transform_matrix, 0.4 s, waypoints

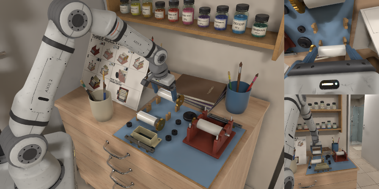R 601 237 97, 21 14 -97, -53 85 1, 93. Camera 295 -613 722, 19 80 -57, 96 -27 -7
matrix: -0.822 -0.530 0.207 0.601 -0.511 0.848 0.140 0.237 -0.250 0.010 -0.968 0.097; gripper: 0.093

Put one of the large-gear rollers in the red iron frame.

matrix: -0.959 -0.150 0.239 0.610 -0.112 0.980 0.164 0.201 -0.259 0.131 -0.957 0.157; gripper: 0.083
